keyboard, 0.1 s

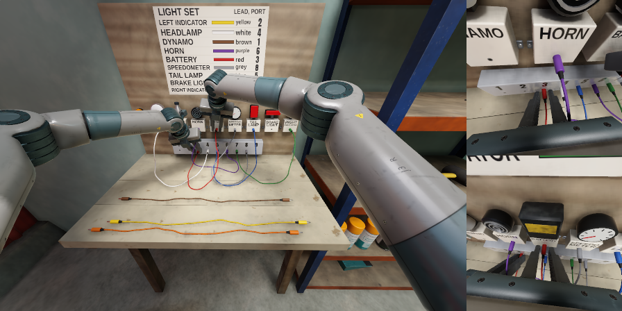R -79 272 704, -11 81 57, 99 14 -1, 23. L -184 387 695, 15 80 57, 98 -18 -1, 22. Base. Camera 447, 0 51 86, 100 0 0

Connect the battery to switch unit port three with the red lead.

R> x1 L> r1 s1
